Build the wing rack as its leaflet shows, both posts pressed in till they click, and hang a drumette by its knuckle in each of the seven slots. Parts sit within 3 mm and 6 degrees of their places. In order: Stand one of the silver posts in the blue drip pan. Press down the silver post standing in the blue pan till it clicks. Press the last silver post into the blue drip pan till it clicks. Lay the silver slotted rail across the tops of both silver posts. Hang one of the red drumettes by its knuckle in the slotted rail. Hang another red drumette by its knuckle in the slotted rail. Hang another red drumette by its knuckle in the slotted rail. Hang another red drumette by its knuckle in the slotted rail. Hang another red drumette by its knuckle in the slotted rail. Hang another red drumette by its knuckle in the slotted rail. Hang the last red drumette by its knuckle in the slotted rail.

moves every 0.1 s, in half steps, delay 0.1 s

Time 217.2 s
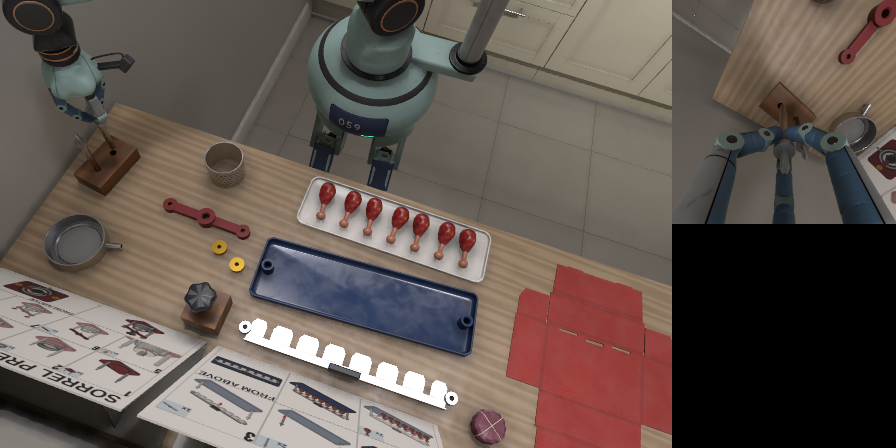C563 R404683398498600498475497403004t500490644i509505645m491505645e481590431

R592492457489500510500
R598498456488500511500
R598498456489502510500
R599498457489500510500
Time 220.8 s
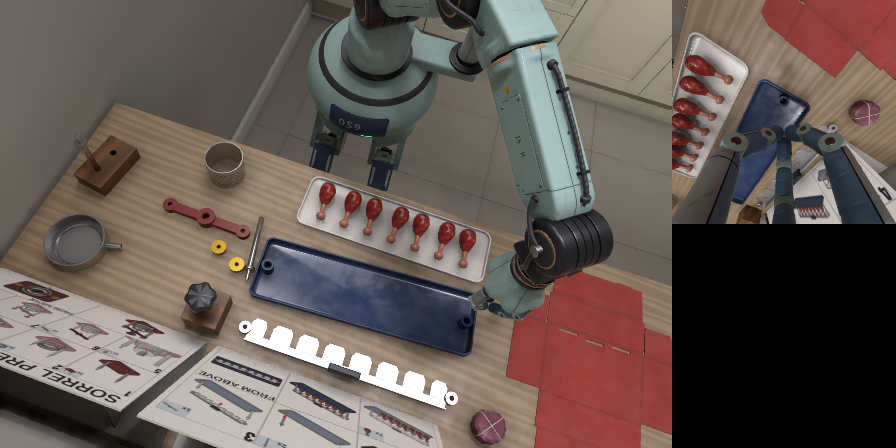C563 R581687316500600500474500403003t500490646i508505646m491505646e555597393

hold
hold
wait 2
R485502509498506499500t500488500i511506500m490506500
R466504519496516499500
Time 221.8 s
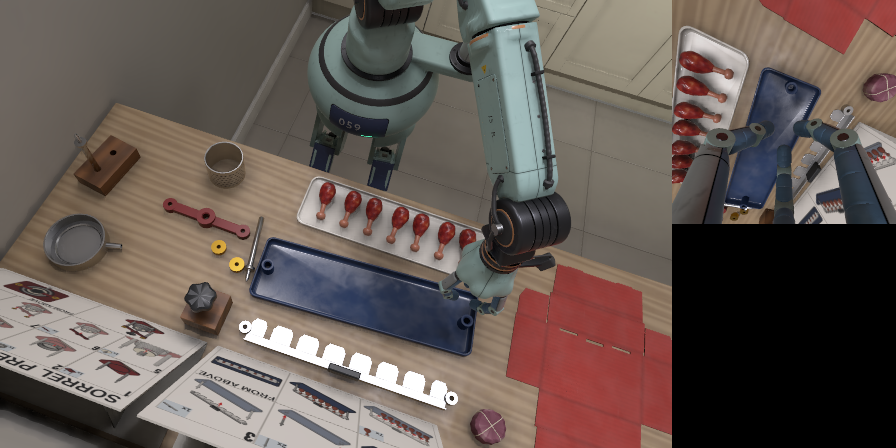C563 R568689322502600493454495411027t500478647i519511646m482511646e546586402

R429508540491536496500
R426508540491538496500
R426508540489538498500
R428508541489536498500
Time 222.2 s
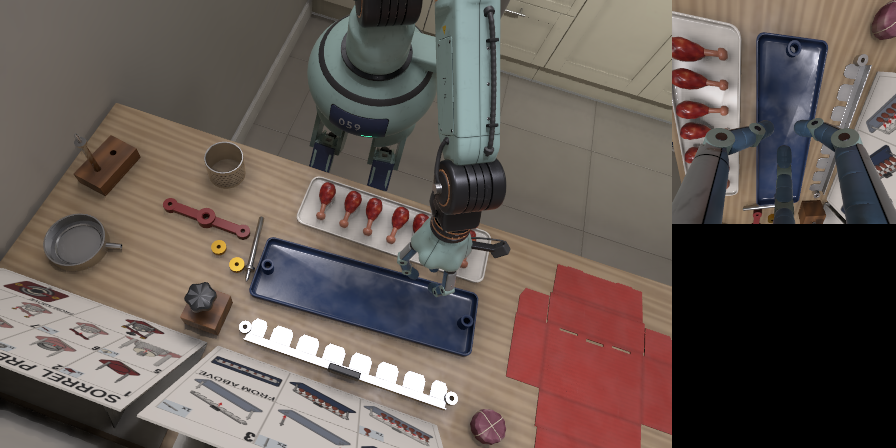C563 R554691330503599485434491426028t500478647i519511646m482511646e541580409

R432508539491536496500
R430508538491536496500
R431510536493536496500
R433512537495536497500
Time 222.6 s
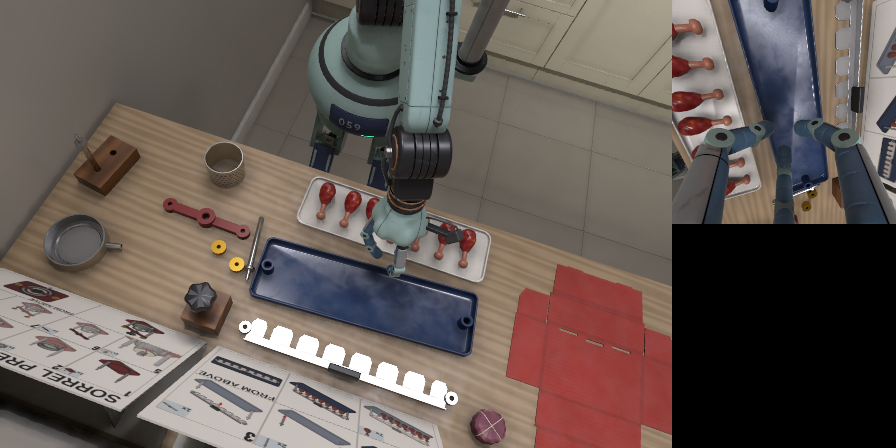C563 R536693339500597476414488451028t500478647i519511646m482511646e534574419

R433514537498536496500
R435514534499536497500
R436516532502538497500
R438518533505538496500
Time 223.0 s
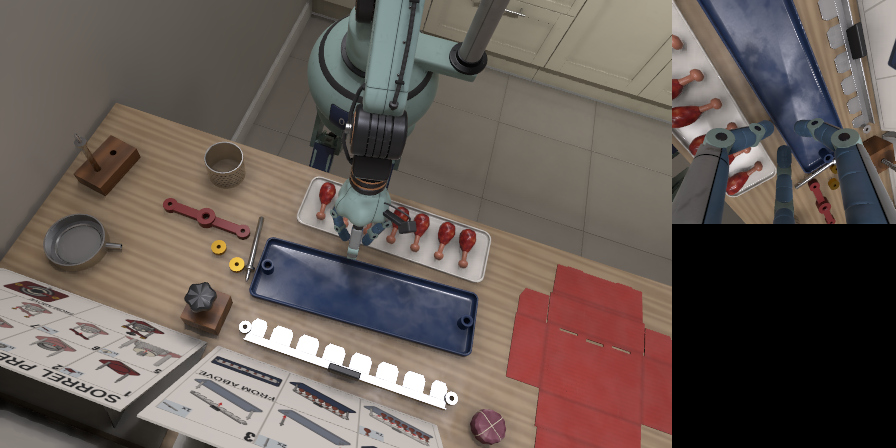C563 R522696347497597475403491477028t500478647i519511646m482511646e530573422

R438520533508536495500
R440520533508536495500
R440520530509538497500
R440520530510536495500
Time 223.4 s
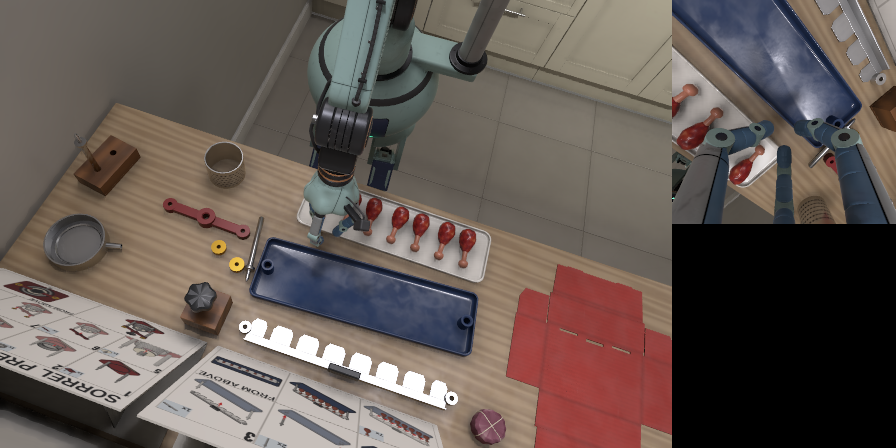C563 R508701354495598481400496505028t500478647i519511646m482511646e525574421

R441522528510536495500
R442522531510536495500
R440522530510536495500
R440522530510536495500
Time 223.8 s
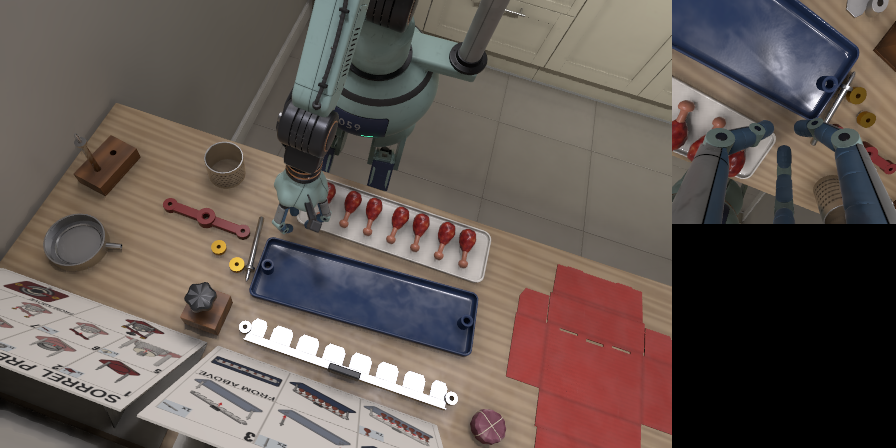C563 R495705361496599490405499531028t500478647i519511646m481511646e519577418

R440522530510538495500
R443522529509536494500
R453518524508530495500
R466512516507520497500
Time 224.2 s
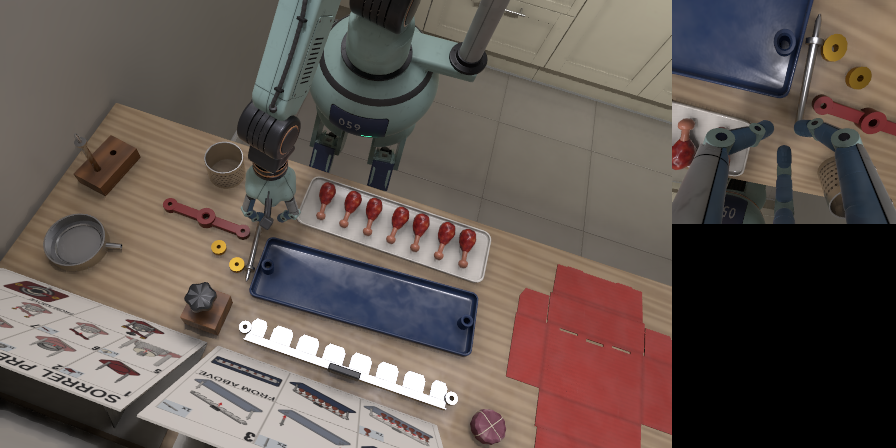C563 R482710368499600498417501556028t500478647i519511646m481511646e512581415

R483506511504510498500
hold
R500500500
hold
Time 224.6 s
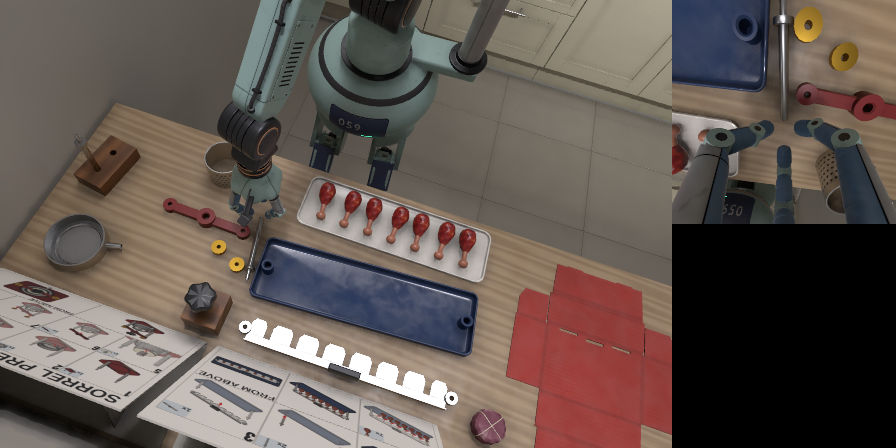C563 R479711370501600500421500561028t500478647i519511646m481511646e510582415

hold
R500508500
R500516500
R499526497
R499534497
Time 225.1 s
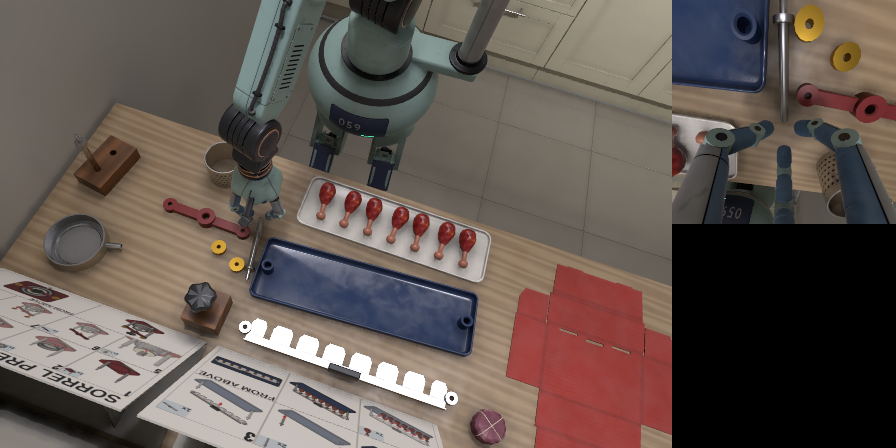C563 R479714369501600500421500561028t500478647i519511646m481511646e509584413

R501534498499500502500
R502530501
R500520500
R500512500
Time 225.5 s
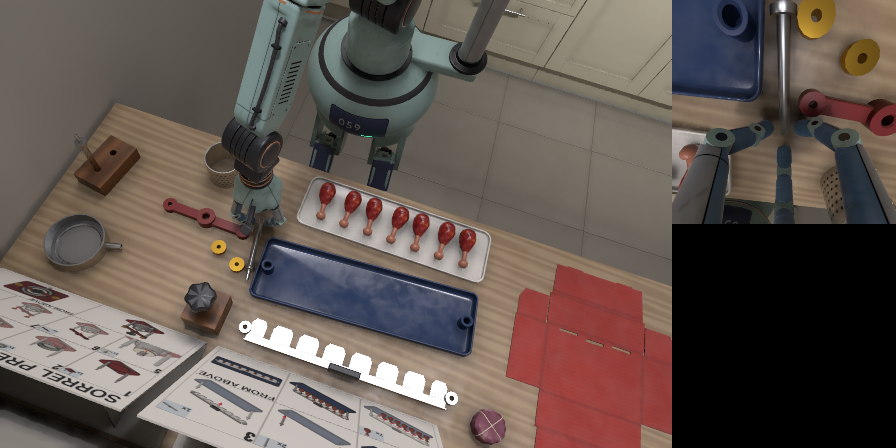C563 R479721369500600500421500561028t500478647i519511646m481511646e507587409

R500506500
hold
hold
Rt500504500i496498500m503498500
